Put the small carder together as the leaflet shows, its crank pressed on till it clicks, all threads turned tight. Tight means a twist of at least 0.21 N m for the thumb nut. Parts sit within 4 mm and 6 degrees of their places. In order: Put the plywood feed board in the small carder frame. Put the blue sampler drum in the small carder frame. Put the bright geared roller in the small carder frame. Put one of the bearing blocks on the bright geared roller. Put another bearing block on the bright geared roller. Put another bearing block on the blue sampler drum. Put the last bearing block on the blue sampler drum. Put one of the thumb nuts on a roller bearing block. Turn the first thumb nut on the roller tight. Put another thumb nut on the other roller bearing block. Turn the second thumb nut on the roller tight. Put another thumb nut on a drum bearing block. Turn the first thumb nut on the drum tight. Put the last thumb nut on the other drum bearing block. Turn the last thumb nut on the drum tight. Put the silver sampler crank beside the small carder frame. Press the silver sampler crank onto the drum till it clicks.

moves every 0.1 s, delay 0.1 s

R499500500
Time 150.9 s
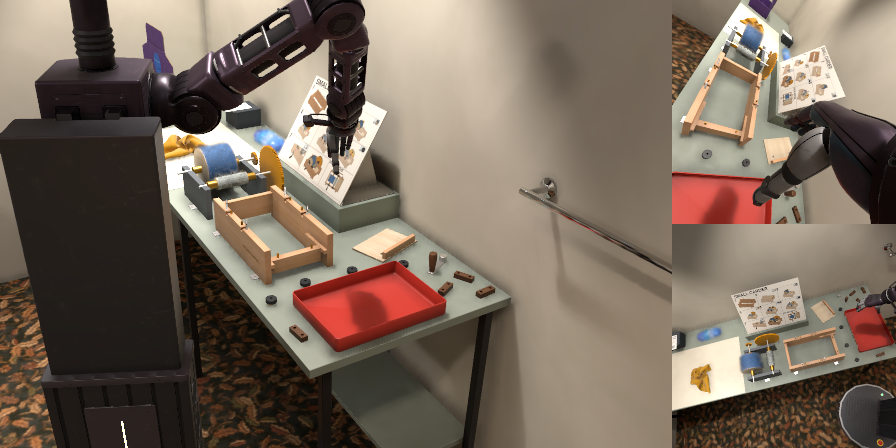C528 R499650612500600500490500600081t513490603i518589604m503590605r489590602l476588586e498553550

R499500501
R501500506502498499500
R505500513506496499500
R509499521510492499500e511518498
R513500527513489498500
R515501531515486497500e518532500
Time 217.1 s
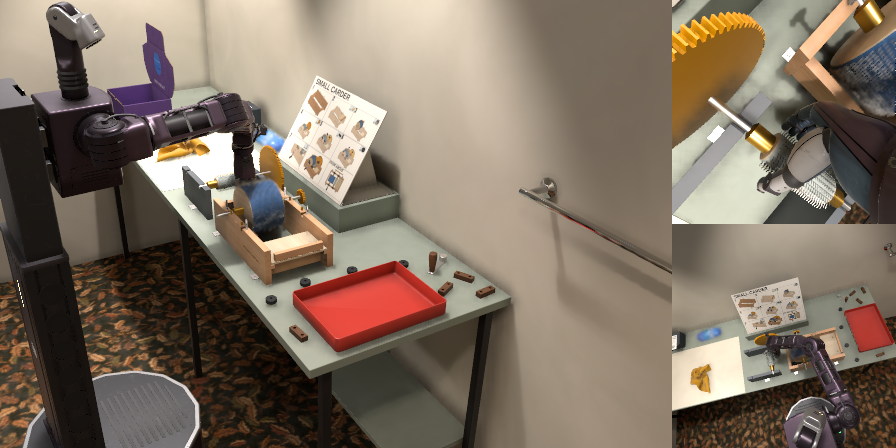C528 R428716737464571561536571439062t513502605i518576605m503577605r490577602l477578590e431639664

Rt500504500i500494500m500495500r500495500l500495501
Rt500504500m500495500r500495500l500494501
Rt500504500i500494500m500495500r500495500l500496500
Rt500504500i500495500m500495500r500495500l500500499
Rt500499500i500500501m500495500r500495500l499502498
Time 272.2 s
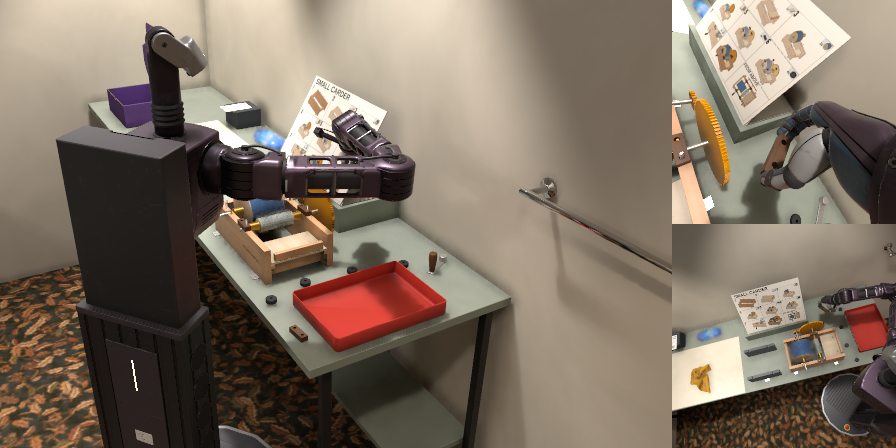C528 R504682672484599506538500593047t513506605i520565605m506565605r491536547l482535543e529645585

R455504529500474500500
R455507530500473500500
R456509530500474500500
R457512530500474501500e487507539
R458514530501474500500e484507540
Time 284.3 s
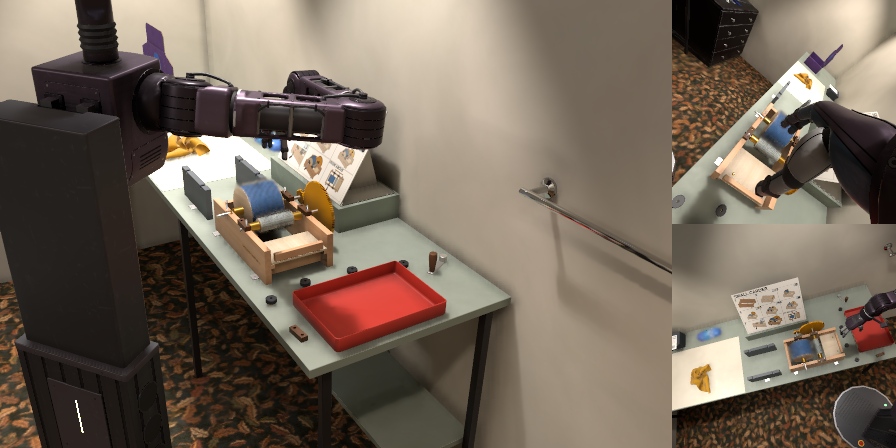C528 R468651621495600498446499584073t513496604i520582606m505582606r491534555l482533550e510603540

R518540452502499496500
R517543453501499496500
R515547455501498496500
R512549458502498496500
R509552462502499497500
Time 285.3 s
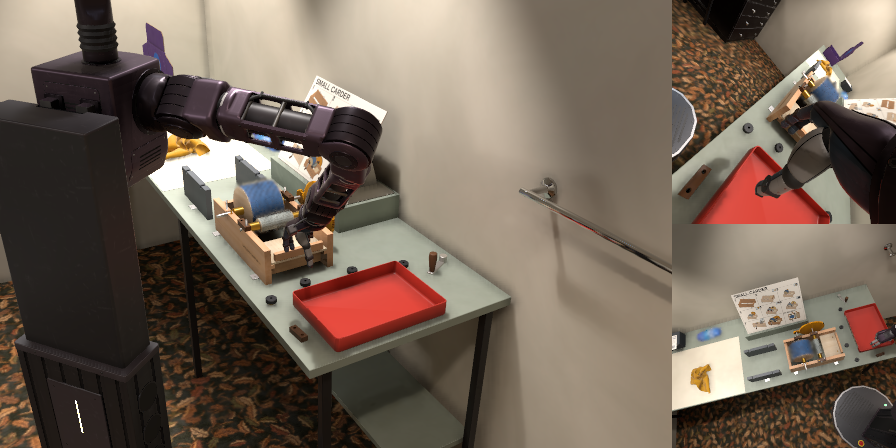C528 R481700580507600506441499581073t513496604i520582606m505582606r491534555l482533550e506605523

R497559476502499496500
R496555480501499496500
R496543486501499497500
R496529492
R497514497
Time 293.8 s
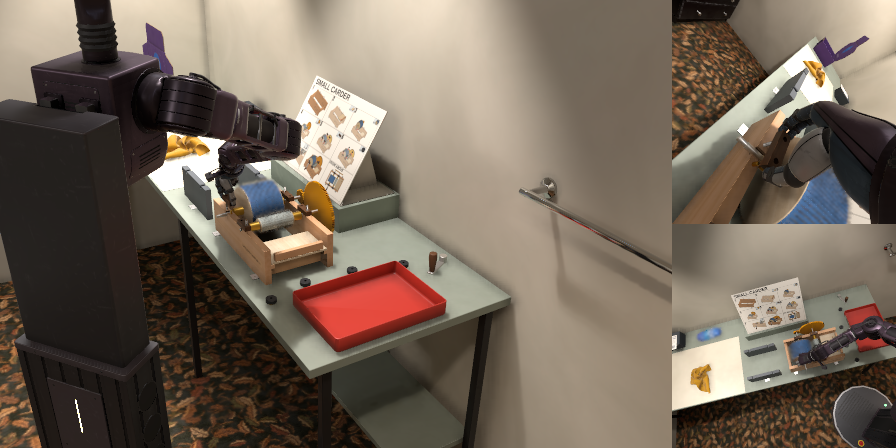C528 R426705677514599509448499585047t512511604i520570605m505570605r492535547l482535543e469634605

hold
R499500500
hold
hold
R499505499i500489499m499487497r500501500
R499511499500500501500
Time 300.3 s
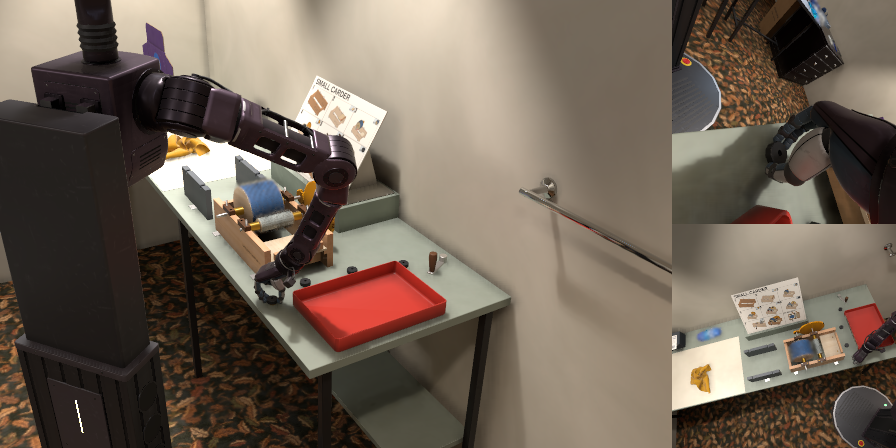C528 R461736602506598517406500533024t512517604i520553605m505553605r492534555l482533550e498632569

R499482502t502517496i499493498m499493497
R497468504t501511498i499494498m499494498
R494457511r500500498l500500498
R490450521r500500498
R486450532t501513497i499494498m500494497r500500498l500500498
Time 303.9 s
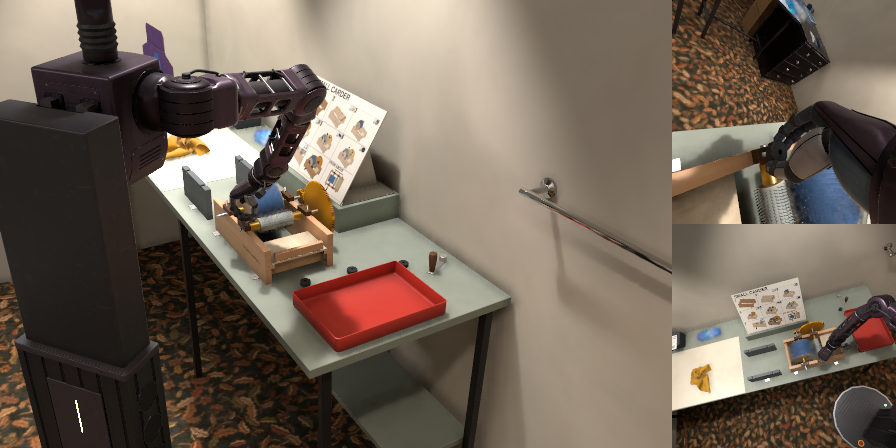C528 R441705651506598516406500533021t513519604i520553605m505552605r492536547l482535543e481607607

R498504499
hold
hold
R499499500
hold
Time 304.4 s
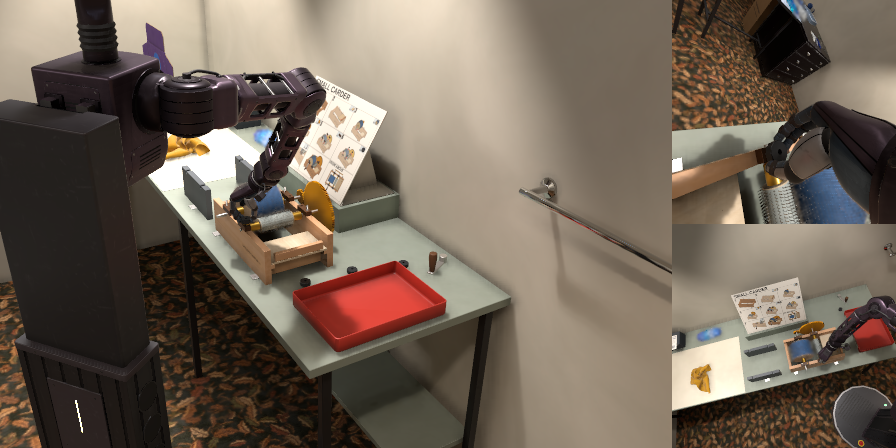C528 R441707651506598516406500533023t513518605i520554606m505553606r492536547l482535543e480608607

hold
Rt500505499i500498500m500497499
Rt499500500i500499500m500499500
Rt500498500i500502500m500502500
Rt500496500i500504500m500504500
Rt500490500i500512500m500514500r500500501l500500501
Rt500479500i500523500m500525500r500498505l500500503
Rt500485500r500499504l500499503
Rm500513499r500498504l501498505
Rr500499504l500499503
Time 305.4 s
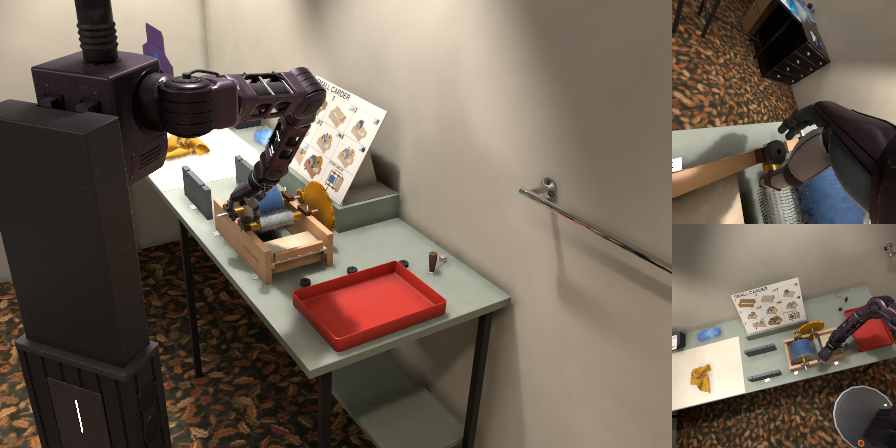C528 R441707651506598517406500533064t512500605i520577606m505577606r492535551l481535546e480608607

Rr500499504
R498499500499498501500r500501503l500500501
R498498500498496502500r500500502e498499501
R497497500497491503500r500500501
R496498499495486505500l500500501e492504505
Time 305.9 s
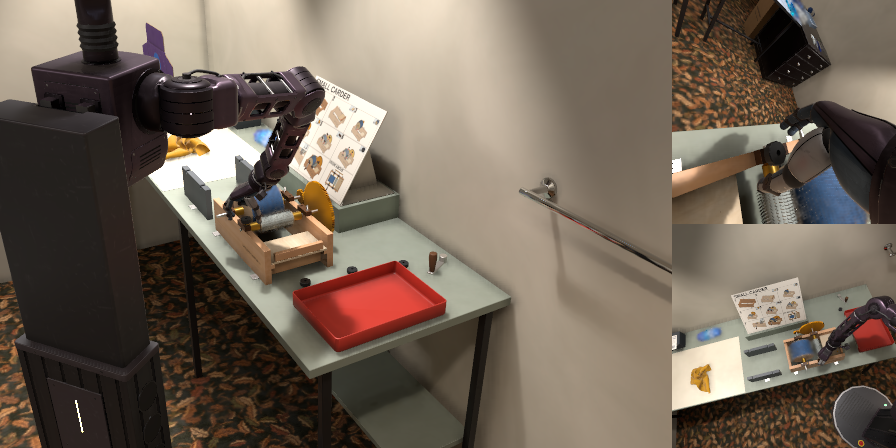C528 R441706652504599515405499530067t513499605i520578605m505579605r492534555l482534549e479608608

R494498500493483506500e487508508
R493499500491482505500e485514508
R494500500492484504500l501499501e486516506
R496502499494488503500e488515504
R497502499496493502500e492511502
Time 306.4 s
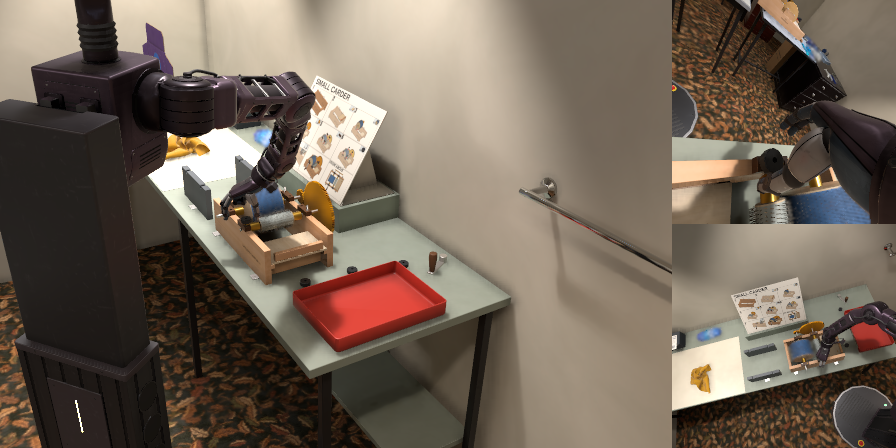C528 R438706651492600502400492503067t513499605i520579605m505579605r492534555l482533550e473614611

hold
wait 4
R498499500
hold
hold
hold
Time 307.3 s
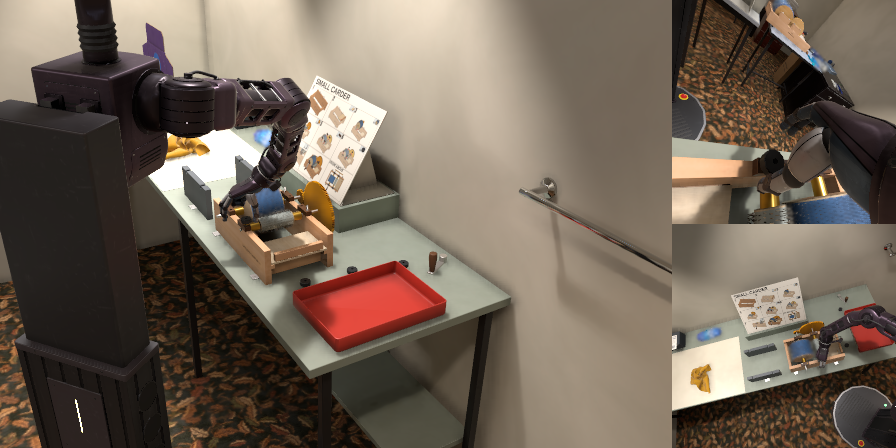C528 R438706651491600500400491499067t513499605i520579605m505579605r492533555l482533550e472615611

R491499492
R484500485e508496496
R479500487e506499496
R478500495t500503500e501503497
R478499506t500506501e493507502
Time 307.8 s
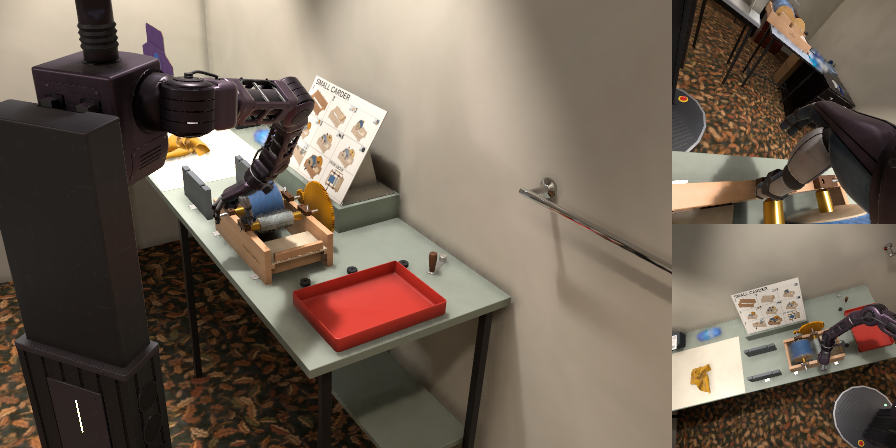C528 R432706647492600500400492500072t514494604i520579605m505579605r492533555l482533550e474615610

R483499515t498509501e489510504
R493499521501499500500t495509501e489512503
R505500521e492513500
R516501514t492501499e500512495
R521501503500500500500t496498499e507510493
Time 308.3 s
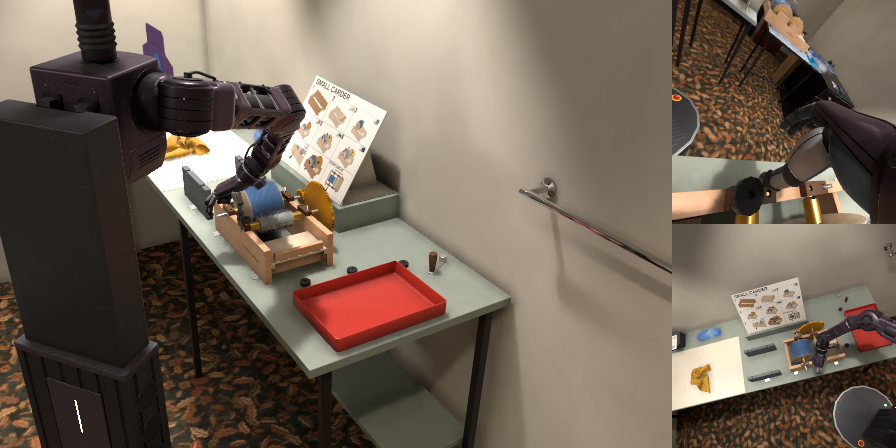C528 R430706655491600500400491499060t511506605i520579605m505579605r492533555l482533550e470620611

R518500492t498496499e515504489
R512499484t500495500e519500488
R501500480t503495500e518497489
R492500480t507496501
R483499485t509499501
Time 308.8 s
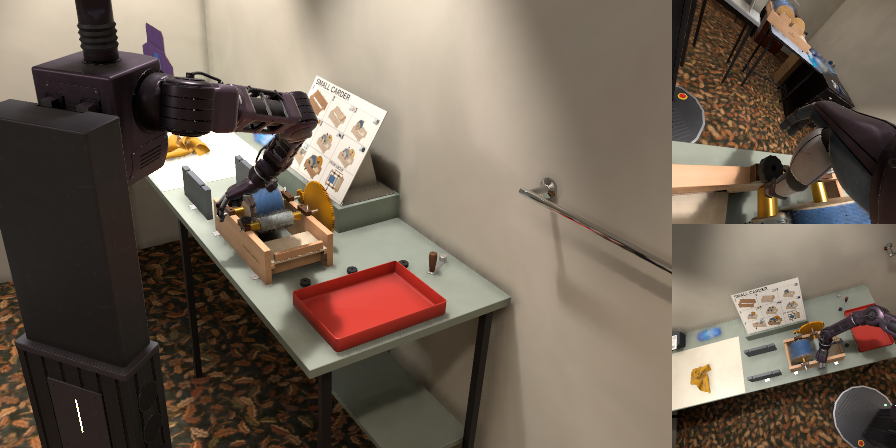C528 R435707649492600501400492499070t505496603i520579605m505579605r492533555l482533550e478620606

R477499493t510503501
R477499505t507507501
R482500515t502508501
R493500520t498507501
R504500520t495506501
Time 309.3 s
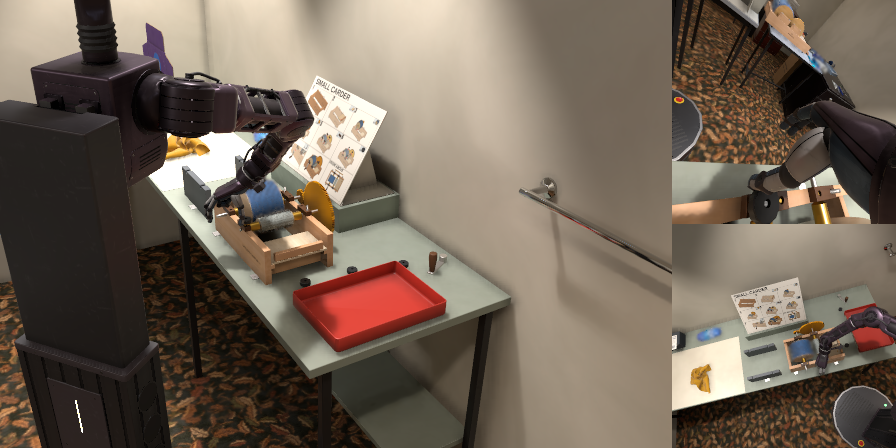C528 R428706651491600500400491499065t524502604i520579605m505579605r492533555l482533550e473621609

R515500515t493501501
R520501506t491496500
R520502494t489489499
R517502485t492483499
R507501479t498481498
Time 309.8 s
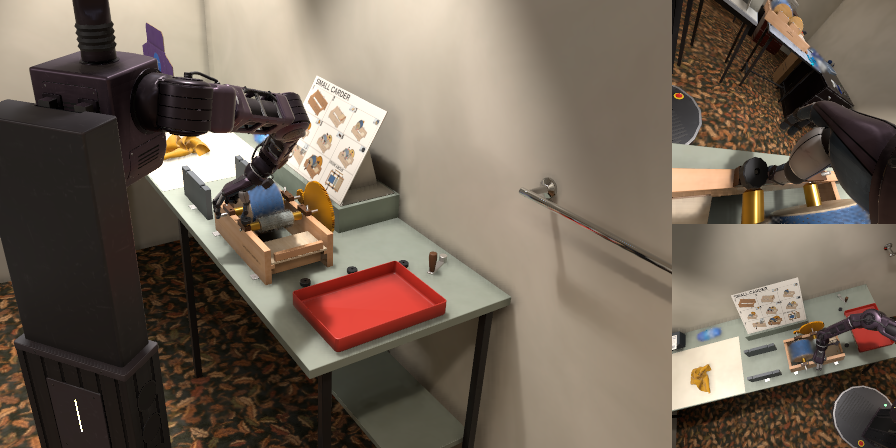C528 R435706653492600500400492499057t504509604i520579605m505579605r492533555l482533550e475622608

R495501477t505483499
R484500484t509491499
R478499494t510498501
R478499506t508502501
R483499515t504507501
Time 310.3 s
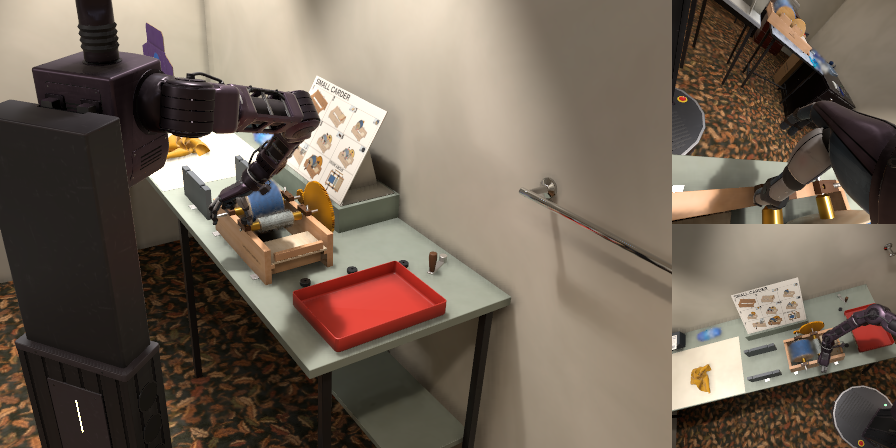C528 R430707648492600500400492499077t517489603i520579605m505579605r492533555l482533550e476620607

R493500520t498509501
R503500521t495509501
R513500516t490508502
R519500510t479506502
R520500501t474500502
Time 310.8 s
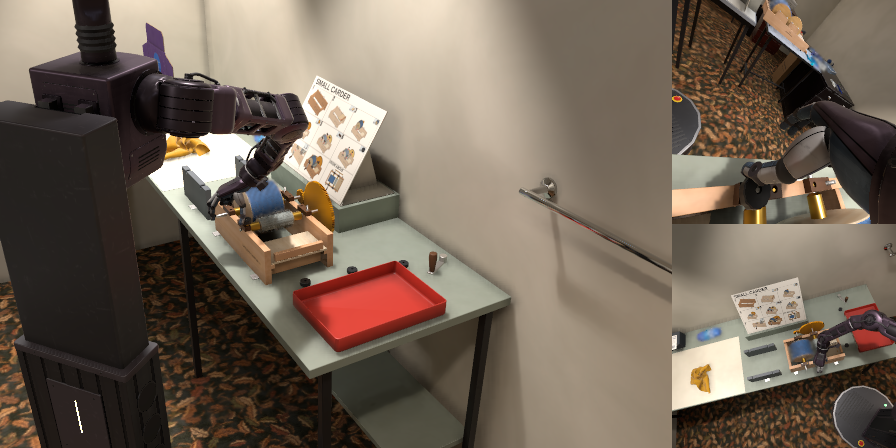C528 R431706653491600499400491500057t535509603i520579605m505579605r492533555l482533550e472623609

R517501493t471492501
R509501488t471486500
R499502488t472482498
R486501492t477487496
R479500498
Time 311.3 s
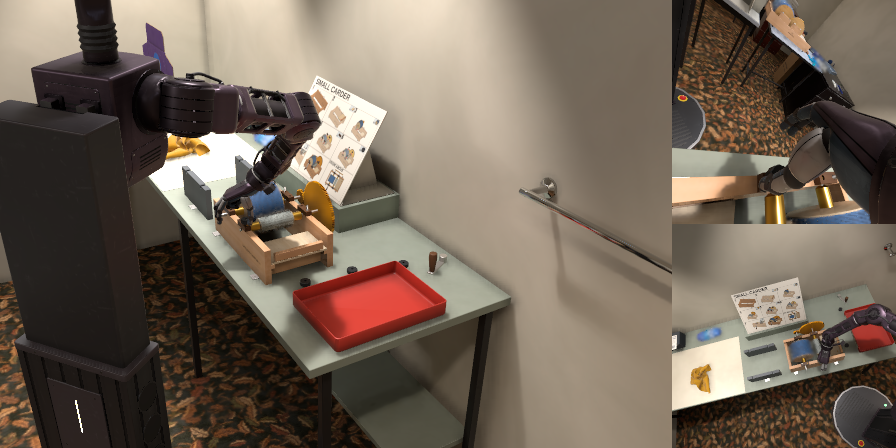C528 R434707647491600500400491500070t508496603i520579605m505579605r492533555l482533550e478620606

R478499508t489498498
R482499516t492505499
R491498522t490510500
R501498525t485514500
R510499521t478516500
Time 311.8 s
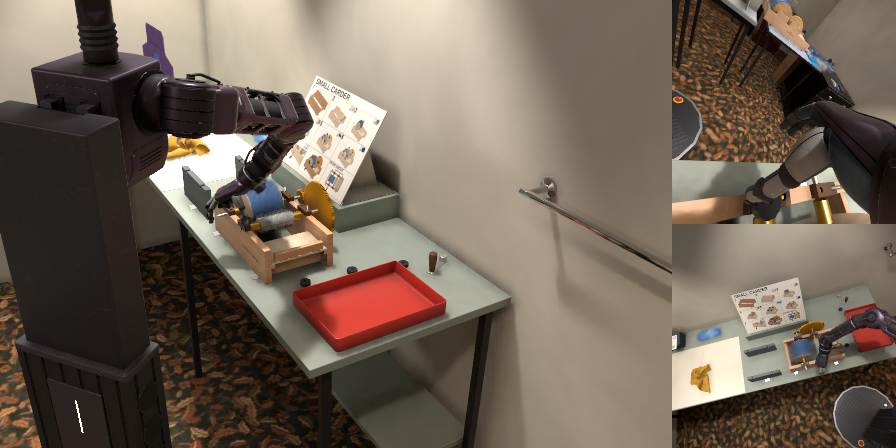C528 R430707651492600499400492501078t526488602i520579605m505579605r492533555l482533550e473622609

R515499513t472517500
R515500504t468516499
R509500495t470516498
R500500484t489511498
R493498480t509497502
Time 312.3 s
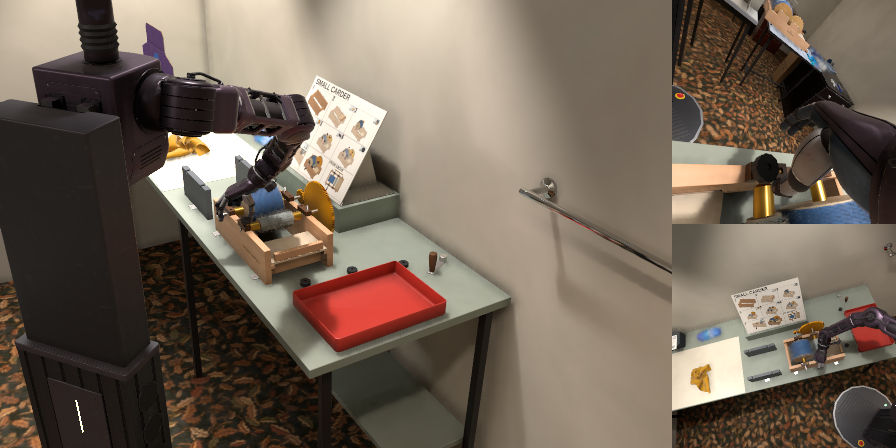C528 R435707651492600500400492499059t495508601i520579605m505579605r492533555l482533550e476622607

R485499484t514493503
R479499491t522495505
R478500499t527500505
R480500506t531506505
R490501511t533509505
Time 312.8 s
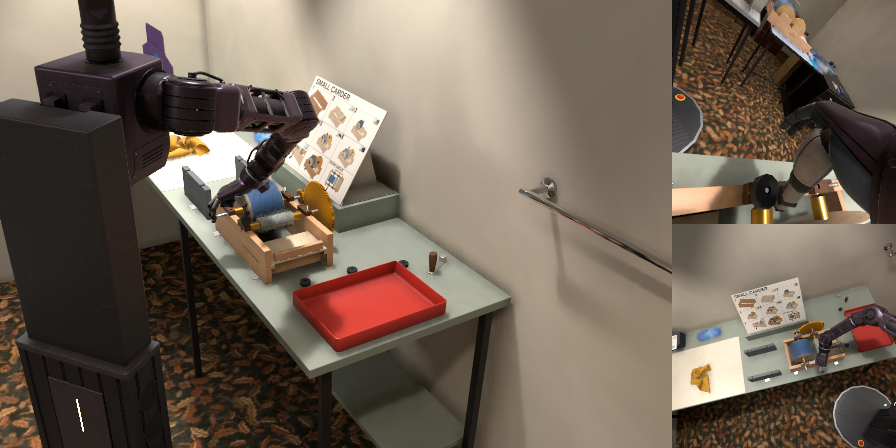C528 R428707651491600501400491498070t498497602i520579605m505579605r492533555l482533550e474621608

R503501513t529508502
R516502510t522504500
R521502503t513499499
R524502493t508492499
R524502485t506482499
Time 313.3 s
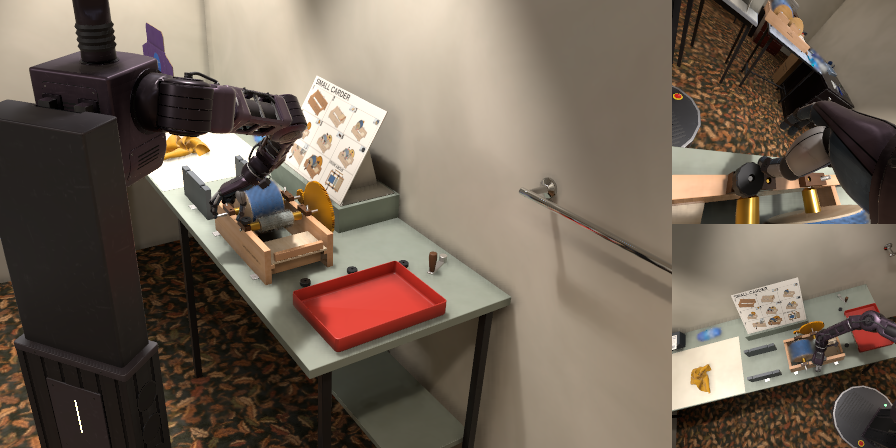C528 R432706655491600500400491498043t522523604i520579605m505579605r492533555l482533550e472623608

R520502485t505472500
Rt503462500
Rt497456498
Rt489469495
Rt489499500
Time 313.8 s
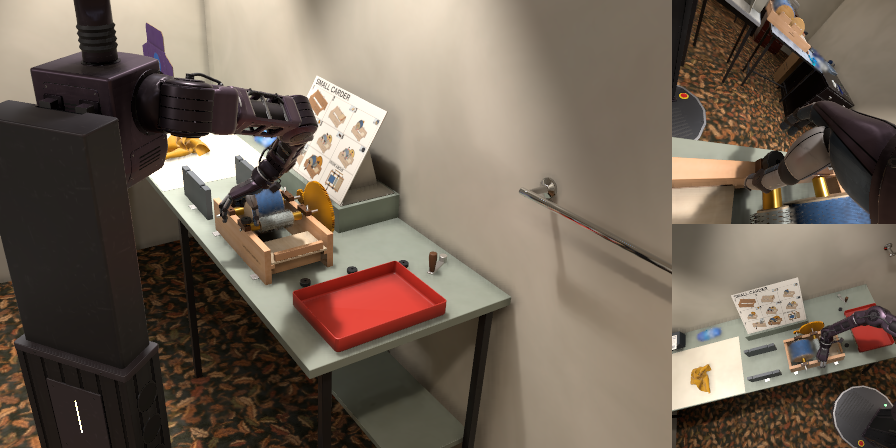C528 R438707651491600500400491499078t523488602i520579605m505579605r492533555l482533550e477622606

Rt490511503
Rt494514503
R498499498t496508501
R498499499
Rt499501500
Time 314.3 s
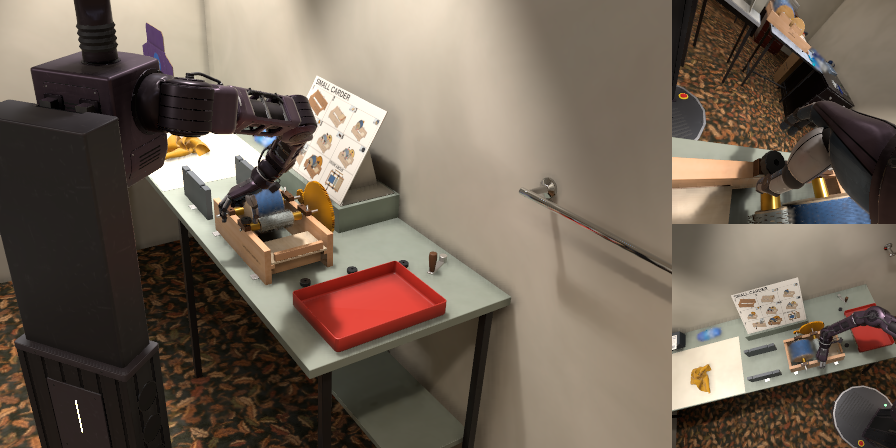C528 R437707651491600500400491499067t513499604i520579605m505579605r492533555l482533550e477622606

hold
hold
hold
R491499492
R484498486
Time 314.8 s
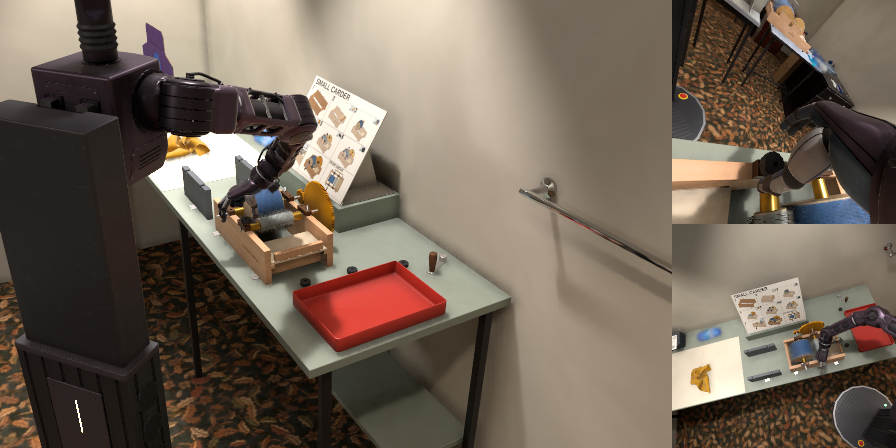C528 R436707650491600500400491499067t512499604i520579605m505579605r492533555l482533550e477622606

R478498487
R477498495t501505501
R478498506t499507501
R484499515
R494499520t495507501
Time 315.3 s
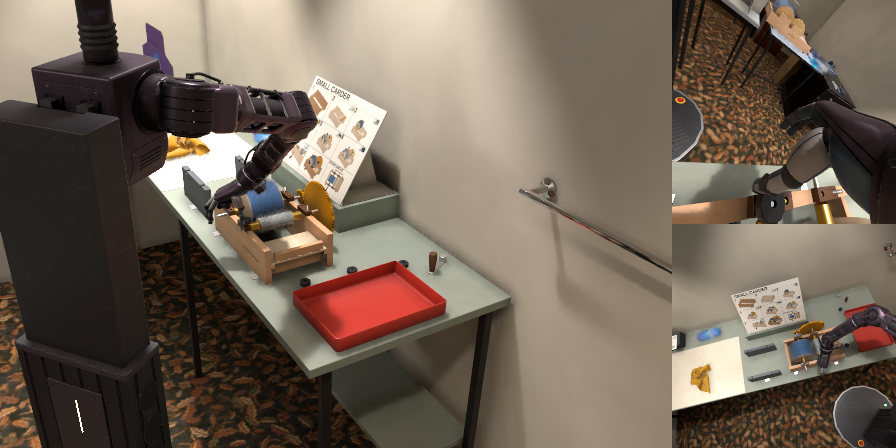C528 R427706649491600500400491499065t516501605i520579605m505579605r492533555l482533550e474621608

R505500519t495503500
R514500512t498500500
R518500503t500497499
R517500492
R513500485t503493499
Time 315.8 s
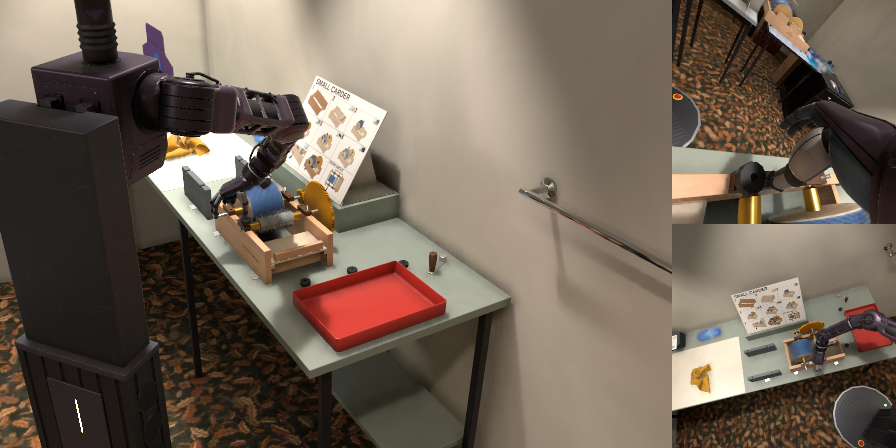C528 R433706654491600500400491499061t508505604i520579605m505579605r492533555l482533550e473623608

R504500479t506493500
R494500478t510494501e511491495
R483499484t512499501
R477499493t512504501
R478499505t506507501
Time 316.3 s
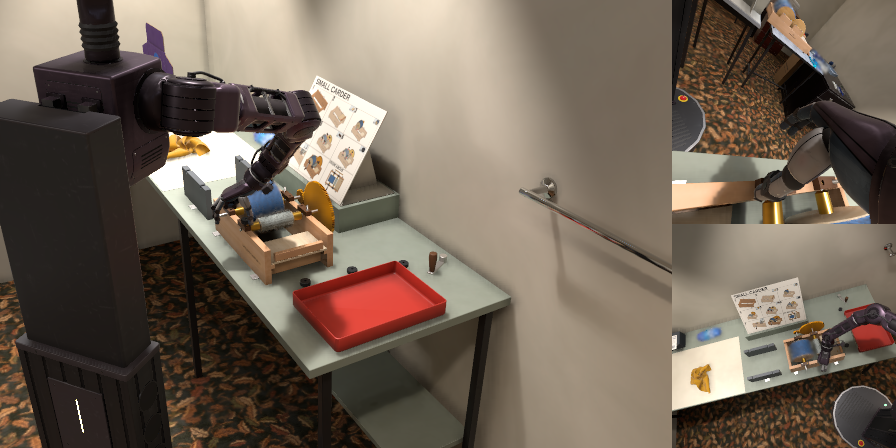C528 R431706647491600500400491499072t517494604i520579605m505579605r492533555l482533550e477620607

R485500514t501506501
R496500518t499505501
R506500518t496503500
R514500512t494500500
R519501504t492495499
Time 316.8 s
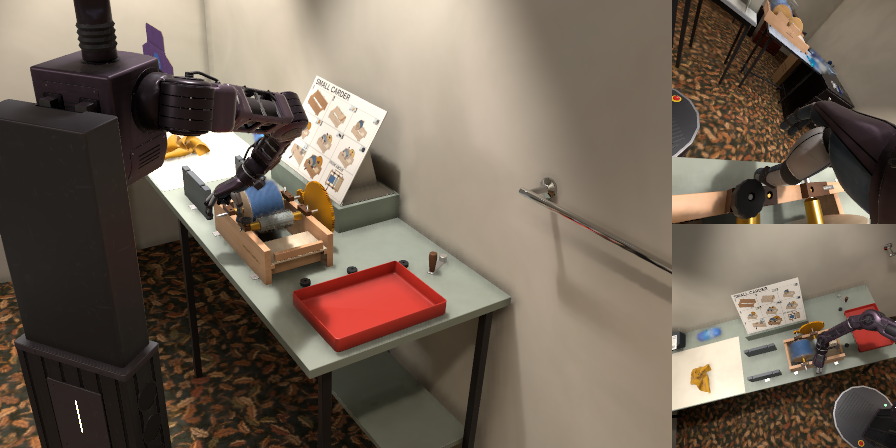C528 R429706654491600500400491499058t518508605i520579605m505579605r492533555l482533550e471622609

R519501493t494491499
R515501485t498488499
R505500479t503487499
R495500477t507490500
R485500483t511496501
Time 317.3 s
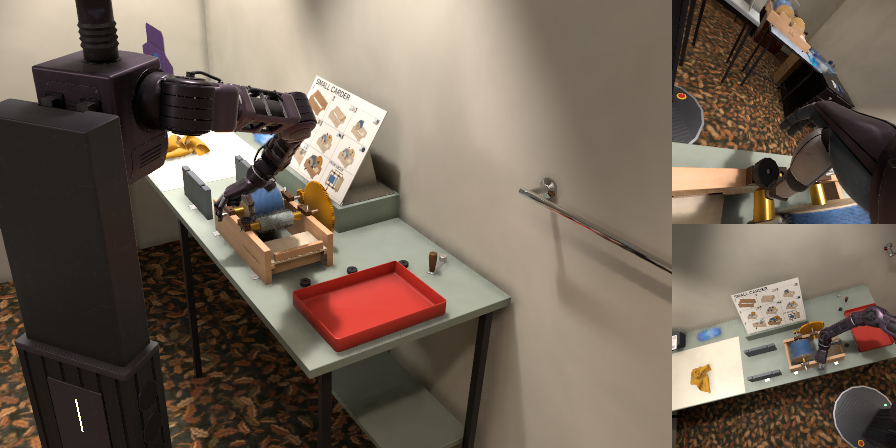C528 R435707650492600501400492499073t503494602i520579605m505579605r492533555l482533550e477620606

R478500491t513502501
R477500504t509506501
R482500514t503509501
R494500519t498508501
R505499519t496506501
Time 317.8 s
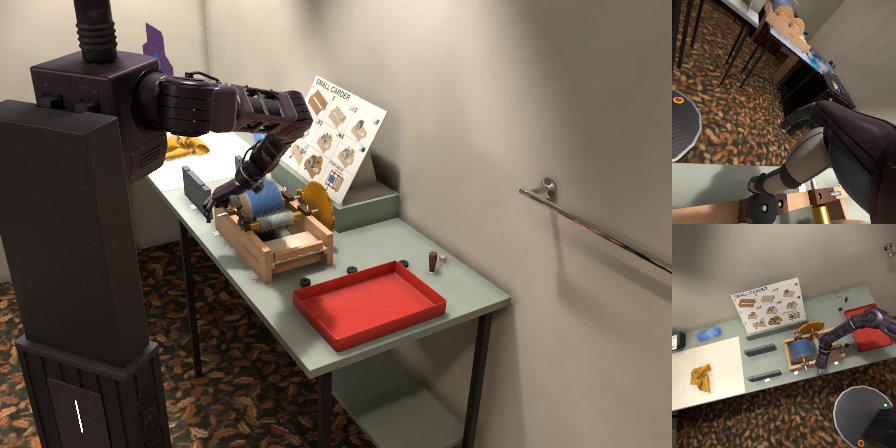C528 R427706651491600500400491499066t521500604i520579605m505579605r492533555l482533550e472621609

R515500512t494502501
R520500504t492497500
R520501493t491492500
R516502485t495487499
R506502479t500484499
